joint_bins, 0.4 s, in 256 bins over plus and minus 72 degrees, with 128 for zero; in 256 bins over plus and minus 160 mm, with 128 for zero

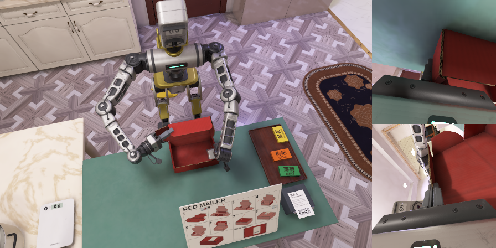R joints 78 37 -88 66 -3 89 -3, 451 -79 1002, -47 88 5, -11 0 -99, 2. L joints 88 6 -118 31 -53 101 25, 504 138 809, -50 -3 -86, 6 -100 0, 9. Torso joints 328. Base. Camera 996 -61 1960, -51 5 -86, 15 99 -3

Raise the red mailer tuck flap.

121 126 121 123 149 129 161 55 128 128 128 128 128 128 128 10 128 128 128 128
